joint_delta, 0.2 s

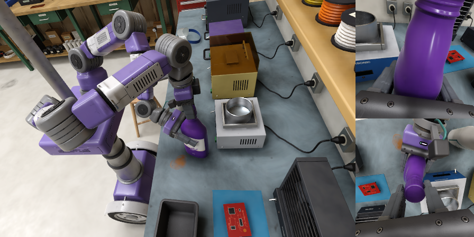R joints 31 51 74 84 114 -92 -139, 517 -155 1141, 7 0 -100, -6 100 0, 38. L joints -21 63 16 112 22 -60 142, 528 -159 1002, 85 -36 -38, -38 -92 0, 64. Torso joints 293. Camera 590 -604 1635, -17 63 -75, 98 7 -16

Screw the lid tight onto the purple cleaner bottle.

R480517485463512471484491 L499500500500500499500491
